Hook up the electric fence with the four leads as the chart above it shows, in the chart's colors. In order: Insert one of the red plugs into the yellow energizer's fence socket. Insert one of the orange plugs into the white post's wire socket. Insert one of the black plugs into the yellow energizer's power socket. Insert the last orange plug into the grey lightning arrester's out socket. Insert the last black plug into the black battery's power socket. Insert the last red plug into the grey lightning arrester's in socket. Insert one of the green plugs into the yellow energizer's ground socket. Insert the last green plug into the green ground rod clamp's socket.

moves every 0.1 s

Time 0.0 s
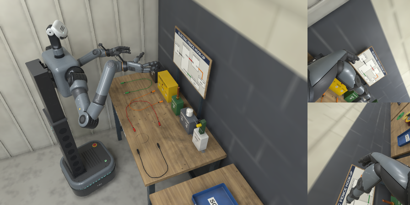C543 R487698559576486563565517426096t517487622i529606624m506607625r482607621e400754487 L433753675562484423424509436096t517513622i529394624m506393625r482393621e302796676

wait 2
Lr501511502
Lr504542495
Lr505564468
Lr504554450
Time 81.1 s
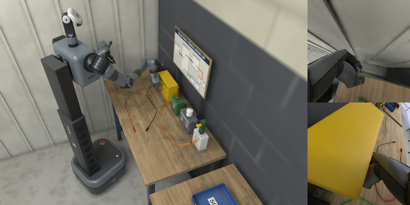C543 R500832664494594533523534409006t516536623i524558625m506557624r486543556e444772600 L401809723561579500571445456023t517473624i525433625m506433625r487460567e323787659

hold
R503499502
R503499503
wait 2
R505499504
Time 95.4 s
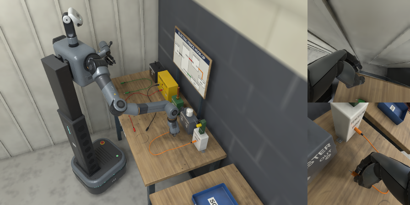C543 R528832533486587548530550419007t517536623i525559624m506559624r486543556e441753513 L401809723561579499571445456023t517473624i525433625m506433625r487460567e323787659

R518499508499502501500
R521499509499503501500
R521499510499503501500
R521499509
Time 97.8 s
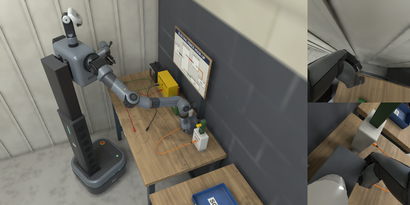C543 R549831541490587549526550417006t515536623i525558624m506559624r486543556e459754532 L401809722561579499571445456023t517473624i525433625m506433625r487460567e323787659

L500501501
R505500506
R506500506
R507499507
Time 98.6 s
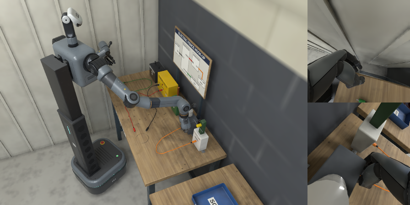C543 R549831541490587548526549417006t516536623i525558624m506559624r486543556e459754532 L401809722561579500571445456023t517473624i525433625m506433625r487460567e323787659

R499500501500500500500
R498500500 L502500501
hold
hold
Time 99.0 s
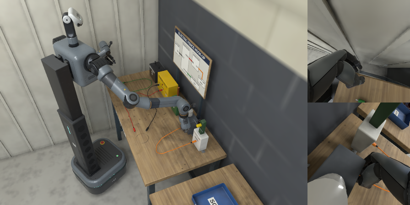C543 R549831541490587548526549417006t517536623i525558624m506559624r486543556e458754531 L401809723561579500572445457023t517473624i525433625m506433625r487460567e323787659

R499500500 L500500500
hold
Rt506528487i499484493m500486492
R499500501t502510497i500494498m500495498 L500501500
R500500501t500499500i500501500m500501500
Rt500499500i500501500m500501500
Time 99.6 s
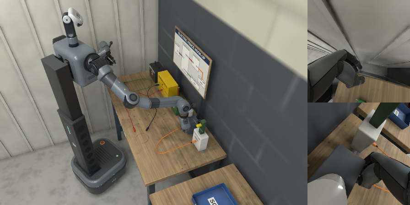C543 R549831541490587548526549417010t516534623i525560625m506560624r486543556e458754531 L401809723561579500571445456023t517473624i525433625m506433625r487460567e323787659

R499500501t500499500i500502500m500502500
Rt500499500i500502500m500502500
R498499500t500494500i501505500m500506500r500499502 L499499500
R497496498t500492500i501506500m500507500r500499505
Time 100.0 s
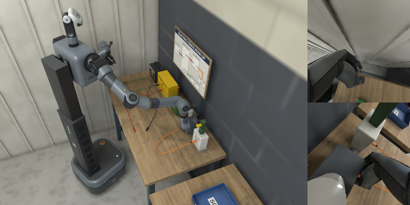C543 R548831541489587548526549417017t516530623i525563625m506564624r486543557e458754530 L401809723561579499571445456023t517473624i525433625m506433625r487460567e323787659

R494492494500500499500t500494500i500504500m500505500r500499505 L499500500
R487488488502500496500t500498500m500501500r500499505
R479487484503500493500r500499505e469494462
R473487484504500490500r500499505
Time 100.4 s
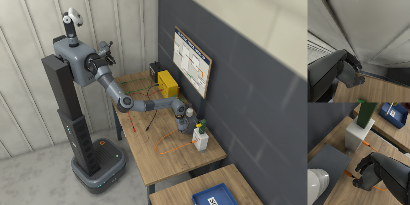C543 R542826536496586550530549418024t516527623i525566625m506567624r487541564e449753520 L401809723561580499571445456023t517473624i525433625m506433625r487460567e323787659

R471489486505500489500r500499504
R474491487505500489500
R479493490504500491500
R488497494503500495500
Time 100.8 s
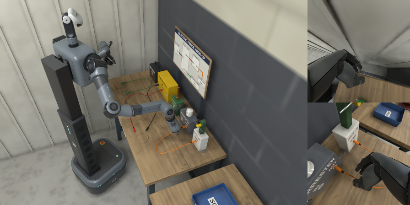C543 R532822531509583555537549421024t517527623i525566625m506567624r487540567e431752508 L401809722561579499571445456023t517473624i525433625m506433625r487460567e323787659

hold
hold
hold
hold
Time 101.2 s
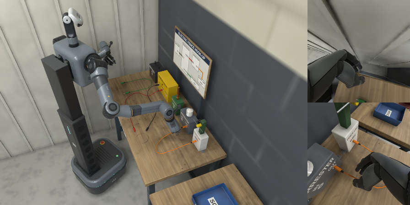C543 R532823531509582556537550422024t517527623i525566625m506567624r487540567e429752507 L401809723561580499571445456023t517473624i525433625m506433625r487460567e323787659

B500500496
B500500489
B500500479
R500500499 B500500470
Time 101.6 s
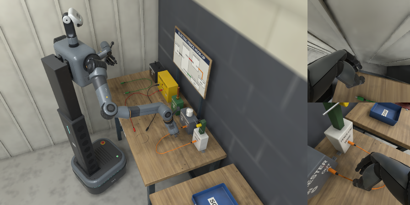C543 R529823524511582556534550420024t517527623i525566625m506567624r487540567e427752505 L406809721561579497570445454023t517473624i525433625m506433625r487460567e325787660

B500500463
L501499499 B500500456
R499500499 B500500450
B500500444
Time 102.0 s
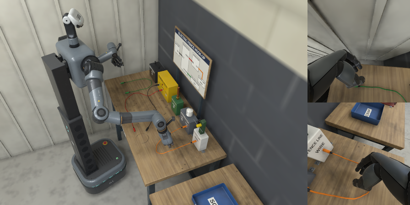C543 R518823501519582554523550416024t517527623i525566625m506567624r487540567e415752497 L423809713560579489563445445023t517473624i525433625m506433625r487460567e334787663

B500500438
R500500499 B500500433
R499500499 L501500500 B500500428
B500500424
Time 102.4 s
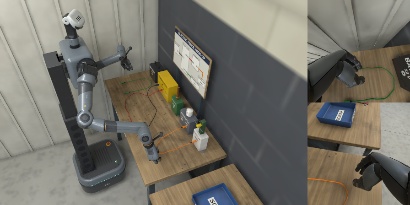C543 R496823470529582549505550413024t517527623i525566625m506567624r487540567e395752487 L447809696556580477550445433023t517473624i525433625m506433625r487460567e348787666

L500500499 B500500420
B500500418
B500500416
B500500415
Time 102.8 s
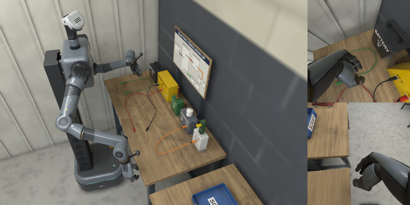C543 R461823439540582540484550415024t517527623i525566625m506567624r487540567e368752481 L469809671549579464532445423023t517473624i525433625m506433625r487460567e366787666

B500500415
B500500416
R499499500 B500500417
B500500420
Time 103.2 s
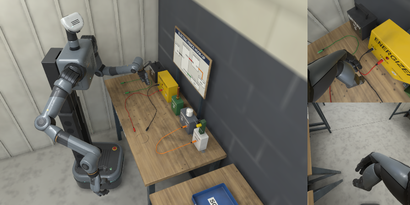C543 R420823418549582529463550421024t517527623i525566625m506567624r487540567e340752481 L485809640538580453512445417023t517473624i525433625m506433625r487460567e384787661

R500500500 B500500423
B500500428
L500500501 B500500432
B500500437
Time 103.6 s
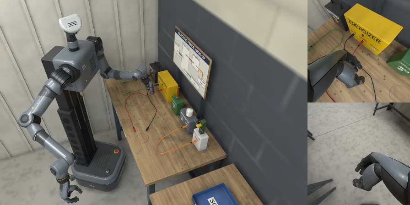C543 R381823408554582518448550431024t517527623i525566625m506567624r487540567e316752487 L492809612528580446494445416023t517473624i525433625m506433625r487460567e398787654

B500500443
R501499501 B500500450
L500500501 B500500457
B500500464
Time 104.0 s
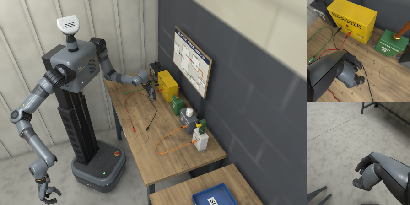C543 R354823407556582510438550439024t517527623i525566625m506567624r487540567e300752495 L493809592519580443482445418023t517473624i525433625m506433625r487460567e407787646

R501500500 B500500472
L500500501 B500500480
R501500500 B500500488
R502500500
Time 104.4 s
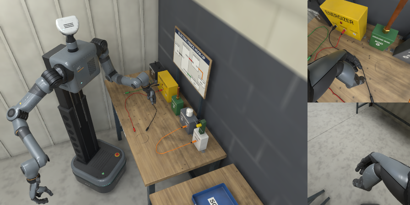C543 R344823407557582507435550443024t517527623i525566625m506567624r487540567e294752499 L493809585516580442478445419023t517473624i525433625m506433625r487460567e410787643

L501500501
hold
hold
hold
hold
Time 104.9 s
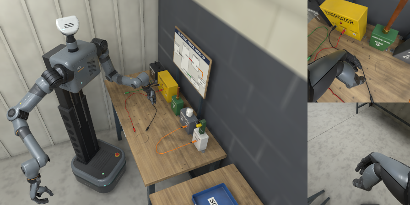C543 R345823407557582507435550443024t517527623i525566625m506567624r487540567e294752499 L493809585516579442478445419023t517473624i525433625m506433625r487460567e410787643

L499501498503502497500
L499502497506504494500
L499503495509506492500
L498504494511508490500
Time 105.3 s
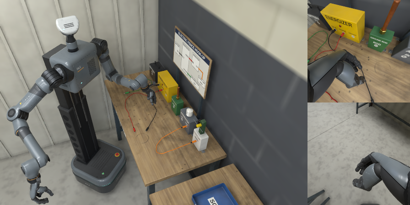C543 R345823407557582507435550443024t517527623i525566625m506567624r487540567e294752499 L493810584519583447470454417023t517473624i525433625m506433625r487460567e411787645

L497505493512509489500
L497505493513509489500
L498505493513509489500
L498505493512509488500e508496510
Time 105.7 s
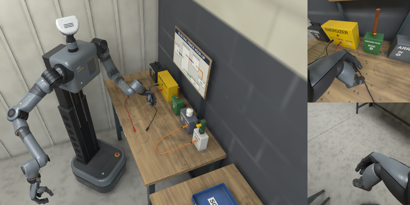C543 R345823407557582507435550443024t517527623i525566625m506567624r487540567e294752499 L492812582528588461453477415023t517473624i525433625m506433625r487460567e413786648

L497506493511510489500e508496510
L498506493511511490500e508496509
L498506492510512491500e508496509
L497506492509513492500
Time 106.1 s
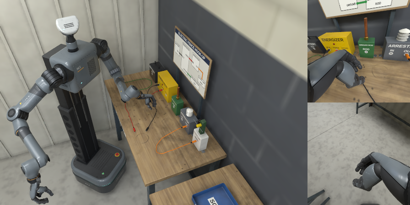C543 R345823407557582507435550443024t517527623i525566625m506567624r487540567e294752499 L491815579536588470437499422023t517473624i525433625m506433625r487460567e417784652

L497507492509515493500
L498507492509516493500
L498508492508516494500
L498508492507516495500
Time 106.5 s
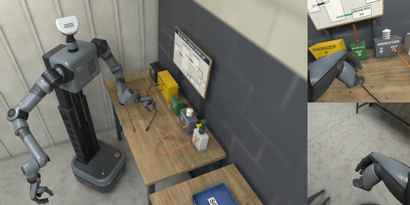C543 R345823407557582507435550443024t517527623i525566625m506567624r487540567e294752499 L490818575539588474422516439023t517473624i525433625m506433625r487460567e419782657

L498507492507516495500e510491512
L498507492507517495500e511490513
L498508492506517496500e510491513
L498508492505518496500
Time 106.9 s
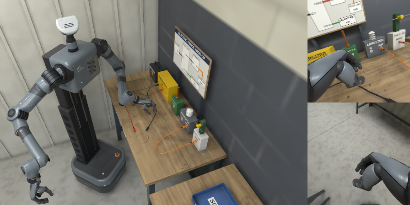C543 R345823407557582507435550443024t517527623i525566625m506567624r487540567e294752499 L489821571539588473412528462023t517473624i525433625m506433625r487460567e424778662

L498507492505518496500
L498507492506518497500
L498508492506517497500
L498508492506517497500
